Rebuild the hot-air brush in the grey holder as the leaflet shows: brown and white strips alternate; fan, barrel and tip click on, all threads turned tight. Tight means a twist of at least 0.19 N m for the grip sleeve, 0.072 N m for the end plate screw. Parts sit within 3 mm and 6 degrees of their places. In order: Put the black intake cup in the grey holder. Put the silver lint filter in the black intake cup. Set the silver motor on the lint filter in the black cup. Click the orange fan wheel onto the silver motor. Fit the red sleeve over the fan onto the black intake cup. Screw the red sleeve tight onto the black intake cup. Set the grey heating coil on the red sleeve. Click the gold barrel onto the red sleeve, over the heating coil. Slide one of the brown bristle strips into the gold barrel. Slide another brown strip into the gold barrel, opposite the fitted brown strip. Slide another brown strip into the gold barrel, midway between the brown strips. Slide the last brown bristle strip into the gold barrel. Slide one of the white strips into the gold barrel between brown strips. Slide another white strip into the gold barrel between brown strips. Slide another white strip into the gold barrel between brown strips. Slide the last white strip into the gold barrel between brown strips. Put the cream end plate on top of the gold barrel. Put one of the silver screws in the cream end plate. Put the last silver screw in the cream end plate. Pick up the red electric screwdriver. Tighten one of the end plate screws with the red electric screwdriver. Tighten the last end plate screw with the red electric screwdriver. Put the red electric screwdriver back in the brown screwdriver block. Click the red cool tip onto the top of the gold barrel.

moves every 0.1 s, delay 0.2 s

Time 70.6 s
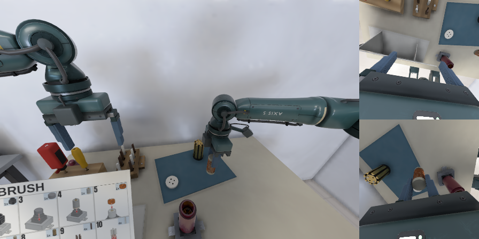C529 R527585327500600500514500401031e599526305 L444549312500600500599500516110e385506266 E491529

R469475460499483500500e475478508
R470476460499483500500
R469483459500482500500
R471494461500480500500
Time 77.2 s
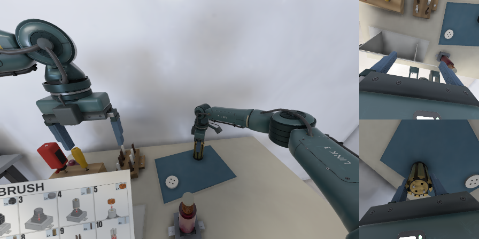C529 R524612376500600500474500404053e571542320 L444549312500600500599500516110e385506266 E491529

R500500500500500500490
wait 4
R500494500
R499487499
R497474491500496500500e508483497
R494465479500490500500e514476495
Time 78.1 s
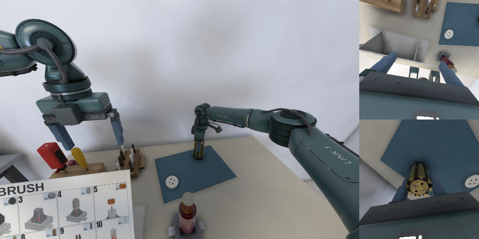C529 R524611376500600500473500404052e571541320 L444549312500600500599500516110e385506266 E491529

R490463468500486500500
R487467460499484500500
R486470457499483500500
R486470457499483500500
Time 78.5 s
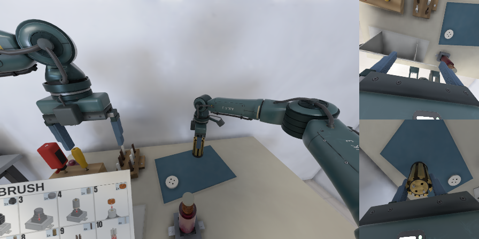C529 R521597367500600501488501401052e576533318 L444549312500600500599500516110e385506266 E491529

R486470457500483500500
R486470456500483500500
R486470456499483500500
R486470456499483500500
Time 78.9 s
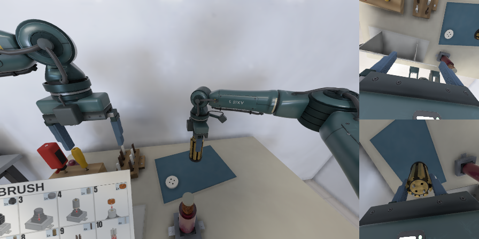C529 R515585349500600501513501401052e582526315 L444549312501600500599500516110e385506266 E491529

R486469457499482500500
R486469457500482500500
R486470456500483500500
R485471456499483500500
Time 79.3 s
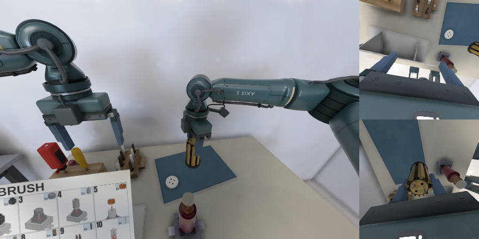C529 R510572331500600500537500407052e583520313 L444549312500600500599500516110e385506266 E491529

R486470457499483499500e488479496
R486471457499482500500
R486479455500480500500
R486490457500478500500
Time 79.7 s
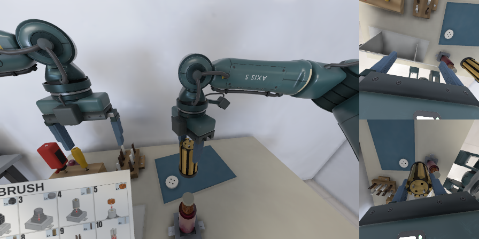C529 R504559313500600501558500419052e580512311 L444549312500600500599500516110e385506266 E491529

R490508471499482500500
R495521488499487500500
R499519497499493500500
hold
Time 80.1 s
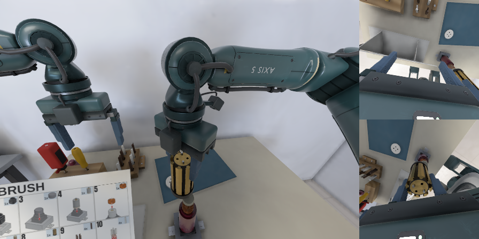C529 R500558298500600500578500438052e574508311 L444549312501600500599500516110e385506266 E491529

hold
hold
R509502498
R517504495
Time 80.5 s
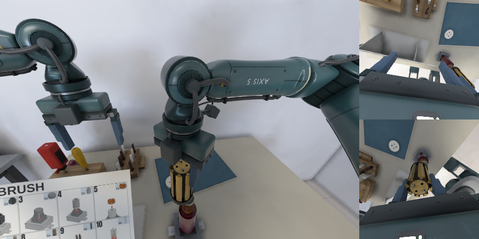C529 R499562297500600500581500441052e573510313 L444549312500600500599500516110e385506266 E491529

R514507495
R505509498
R500516500
R500522500
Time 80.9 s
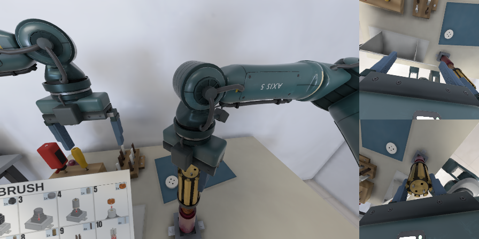C529 R504563296500600500581500441052e577512312 L444549312500600500599500516110e385506266 E491529

R500527500
R500527500
R500521500
R500513500
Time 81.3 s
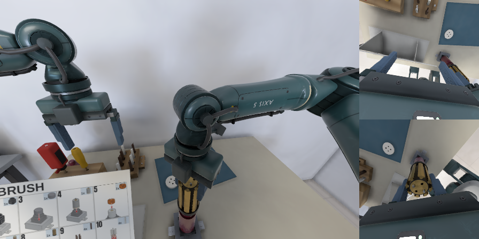C529 R504574296500600500581500441052e577516313 L444549312500600500599500516110e385506266 E491529

R500506500
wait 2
R500505500
R500509500
R501512500
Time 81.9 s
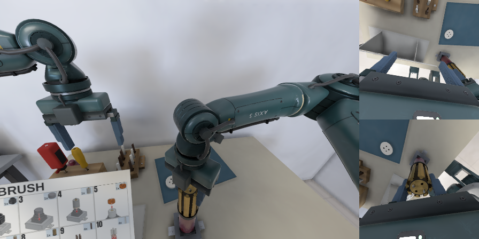C529 R504578296500600500581500441052e577519315 L444549312500600500599500516110e385506266 E491529

R501513501
hold
hold
R501506500
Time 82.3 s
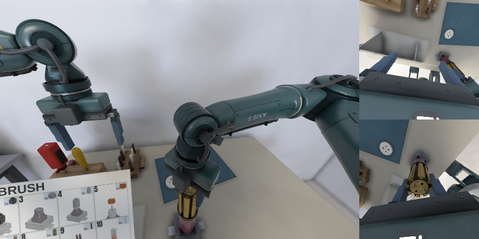C529 R504579296500600500581500441052e577520315 L444549312500600500599500516110e385506266 E491529

R501504500
R500503500
hold
hold
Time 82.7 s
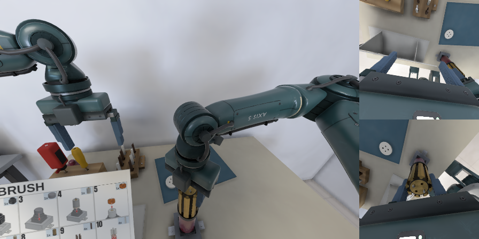C529 R504579296500600499581500441052e577519315 L444549312500600500599500516110e385506266 E491529

hold
R500500500
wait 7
R500500500500500500511
hold
hold
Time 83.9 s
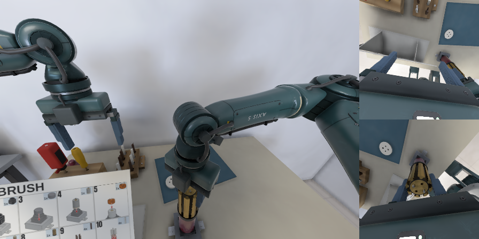C529 R504579296500600500581500441052e577519315 L444549312500600500599500516110e385506266 E491529

hold
R500498500
R500490500
R501481501
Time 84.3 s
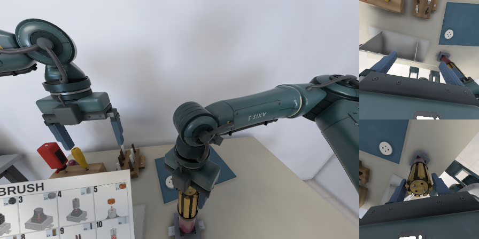C529 R504579296500600500581500441063e577519315 L444549312500600500599500516110e385506266 E491529

R501472500
R500468500
R500468500
R500471500
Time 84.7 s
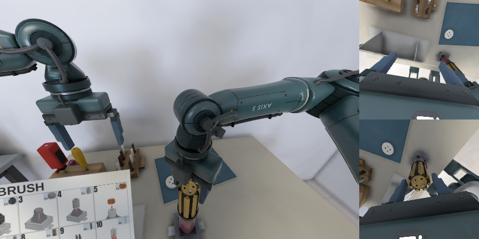C529 R504572296500600500581500441063e577516314 L444549312500600500599500516110e385506266 E491529

R500476500
R500482499
R500491499
R500497500
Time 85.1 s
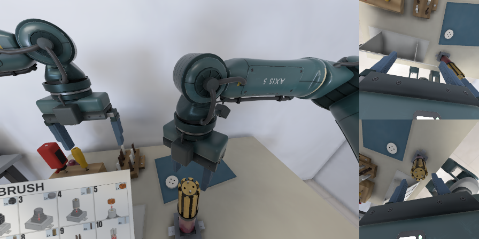C529 R504560296500600500581500441063e578511311 L444549312500600500599500516110e385506266 E491529

hold
hold
B500500499
B498502493
B495505483
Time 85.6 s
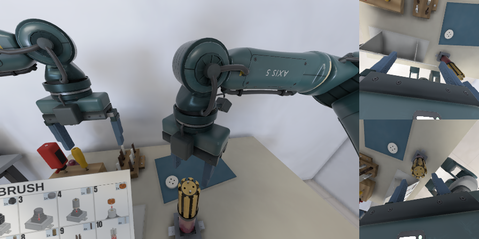C529 R504557296500600500581500441063e577510311 L444549312500600500599500516110e385506266 E491529

B491509471
B487513460
B484516449
B482519440
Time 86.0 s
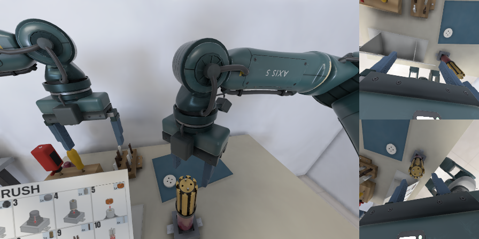C529 R504557296500600500581500441063e577510311 L444549312500600500599500516110e385506266 E491529

B480522433
B478524427
B477525423
B476525420
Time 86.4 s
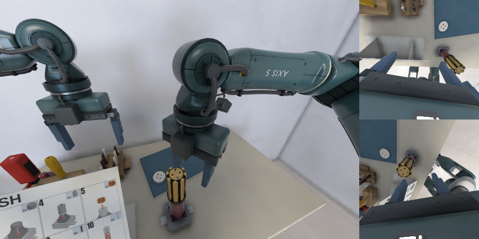C529 R504557296500600500581500441063e577510311 L444549312500600500599500516110e385506266 E491529

B476526419
B476526420
B478525424
B479523428
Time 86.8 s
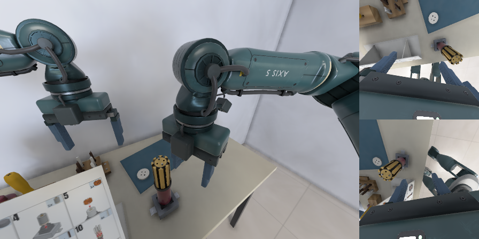C529 R504557296500600500581500441063e577510311 L444549312500600500599500516110e385506266 E491529

B480521434
B482518442
B485515451
B489511462
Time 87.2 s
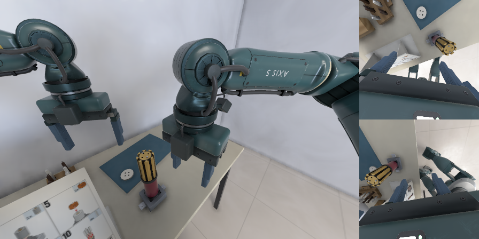C529 R504557296500600500581500441063e577510311 L444549312500600500599500516110e385506266 E491529

B492508474
B496505485
hold
hold
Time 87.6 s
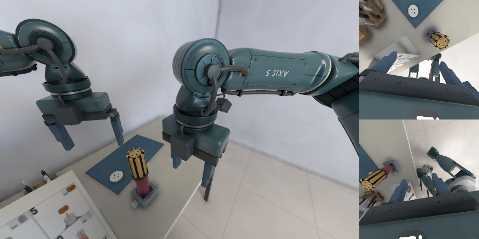C529 R504557296500600500581500441063e577510311 L444549312500600500599500516110e385506266 E491529

hold
hold
hold
hold
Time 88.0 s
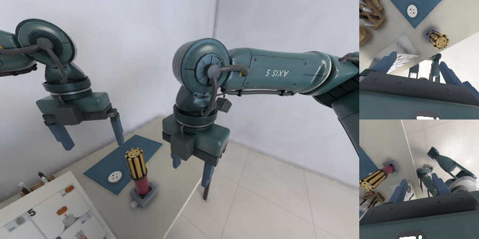C529 R504557296500600500581500441063e577510311 L444549312500600500599500516110e385506266 E491529

L486511501500495500460
L472523502500489500460
L462531503500486500460
L460532503500485500460
L459533503500484500460e480520479
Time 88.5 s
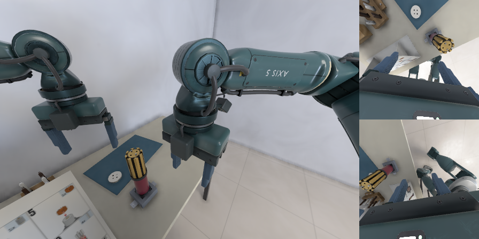C529 R504557296500600500581500441063e577510311 L440552312500600500598500521103e381510263 E491529

L459532503500484500460e483518479
L459532504500485500460
L459533504501485500462
L459533503501484501500
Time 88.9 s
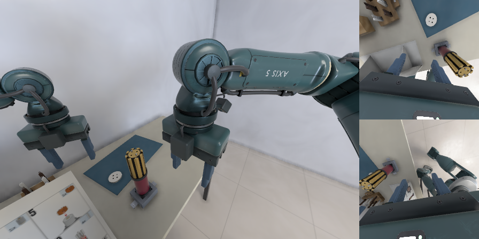C529 R504557296500600500581500441063e578510311 L421568313501600500589500545063e373519255 E491529

L459532503500484501500
L459533504500485500500
L459533504500485500500
L459533503500484500500
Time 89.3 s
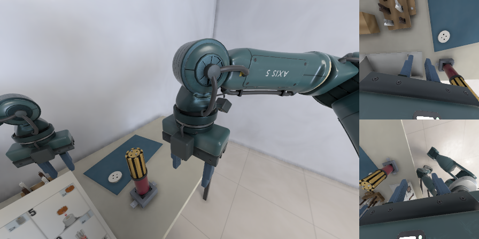C529 R504557296500600500581500441063e578510311 L403582314500600500577500564027e368527248 E491529

L461532503500485500500e497508492
L466528503500487500500
L473521503501490501500
L485512502501494501500
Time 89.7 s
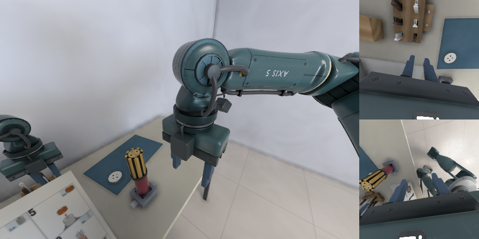C529 R504557296500600500581500441063e578510311 L386596315501600499561500580025e366532243 E491529

L494504501
hold
hold
L499507499
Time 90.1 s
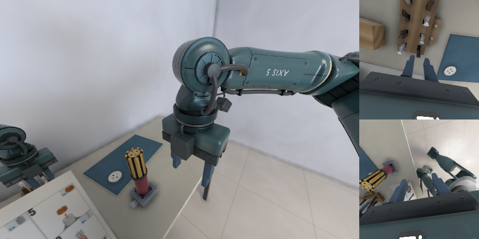C529 R504557296500600500581500441063e578509311 L379602316500600500552500585025e366534242 E491529

L498513499
L498517500
L499515501
L500510500
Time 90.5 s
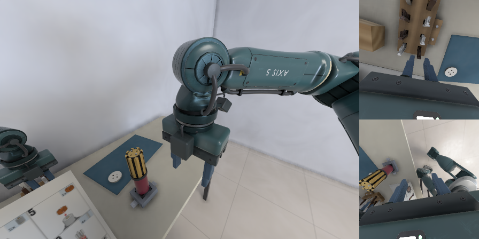C529 R504557296500600500581500441063e577510311 L378604315500600500553500585025e366535242 E491529

hold
hold
L500500500499500500476
hold
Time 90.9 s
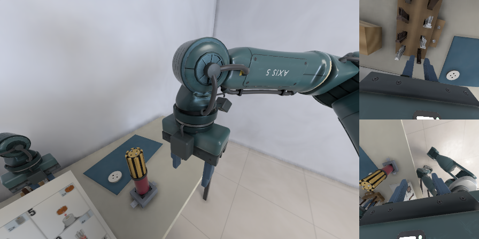C529 R504557296500600500581500441063e577510311 L378609315500600500553500585025e366536243 E491529

hold
hold
hold
hold
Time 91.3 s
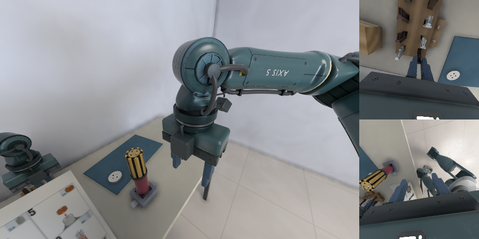C529 R504557296500600500581500441063e577510311 L378609315500600499553501585010e366535244 E491529

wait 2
L500492500
L500483500
L500475500
L502472500
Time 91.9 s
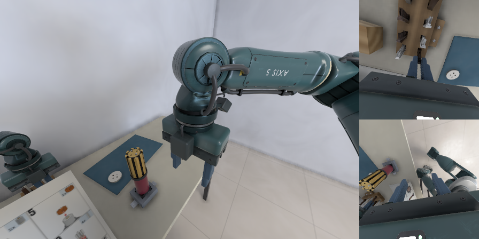C529 R504557296500600500581500441063e578510311 L378606315500600500553501585010e366535244 E491529

L510466501
L521463502500500500500
L533464503e504484508
L540468503500501500500
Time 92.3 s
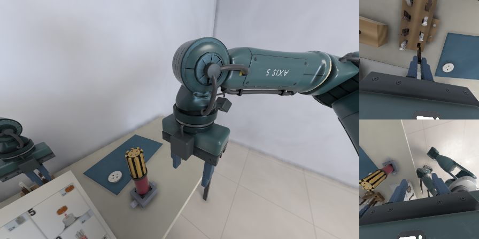C529 R504557296500600500581500441063e578510311 L379596316500600500553500585010e366533242 E491529

L543470503
L544472504499501500500
L544472504500501500500
L544471504500501499500e513480520
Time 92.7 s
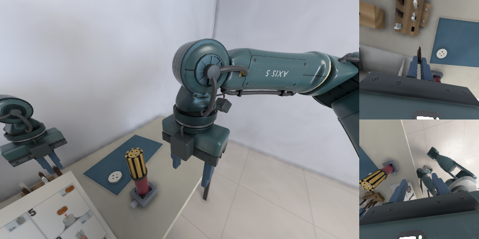C529 R504557296500600500581500441063e577510311 L397580317500600500553500585010e368527247 E491529

L543471504500502499500
L543471504
L544472504
L544471504500501500500
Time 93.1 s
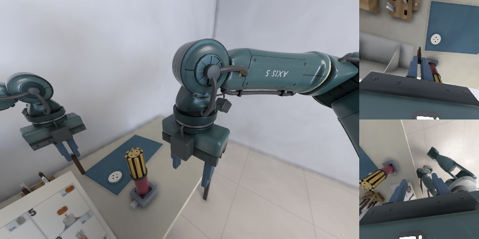C529 R504557296500600500581500441063e577510311 L414569319500600500555500584010e373519256 E491529

L543471504e525477521
L543471504500501500500e527477520
L544471504e529478519
L544472504500501500500e531480519
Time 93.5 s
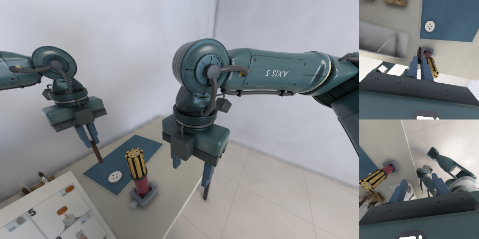C529 R504557296500600500581500441063e577510311 L434555322500600500556500583010e383510266 E491529

L544473505500502500500e533481518
L542479504e532484517
L531498503500501499500e521494513
L518516501
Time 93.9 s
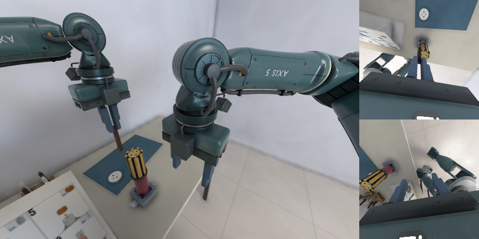C529 R504557296500600500581500441063e577510311 L453544324499600500558501582010e396501274 E491529

L506517501
hold
hold
hold
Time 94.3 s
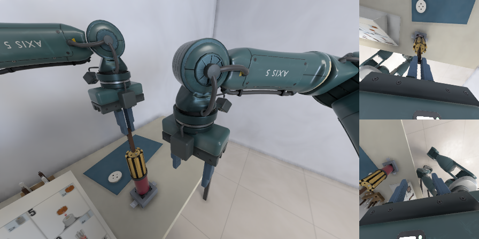C529 R504557296500600500581500441063e578510311 L460547324500600500558500581010e401501278 E491529

L494501505
L489501509
L487502511
L488502510
L492504506
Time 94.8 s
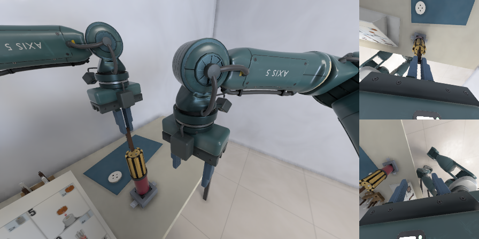C529 R504557296500600500581500441063e577510311 L458548326500600500558500581010e400502278 E491529

L497506502
L500507500
L500506500
L500504500
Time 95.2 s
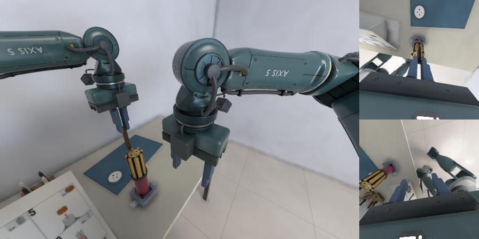C529 R504557296500600500581500441063e578510311 L454549329500600500558500581010e399503278 E491529

hold
hold
hold
L501512500500501500500
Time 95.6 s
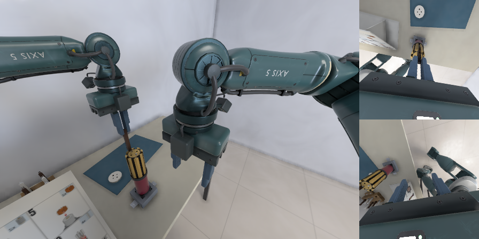C529 R504557296500600500581500441063e577510311 L454551329500600500558500581010e399504279 E491529

L501524500
L500531500e496509503
L499530500
L500529499
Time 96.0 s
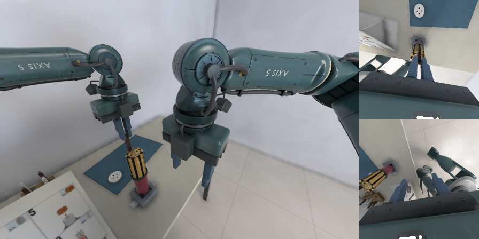C529 R504557296500600500581500441063e577510311 L454558329500600500559500581010e398506279 E491529

L500526500500500500510
L500516500500500500508
L500506500
hold
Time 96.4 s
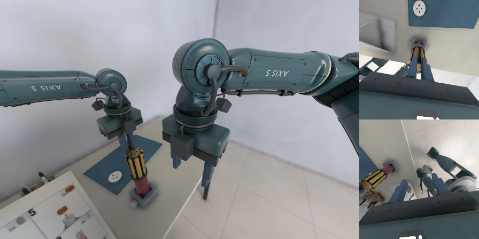C529 R504557296500600500581500441063e577510311 L454569329500600500559501581016e397510281 E491529

hold
hold
L500495500
L498489499500500500506
L486487497
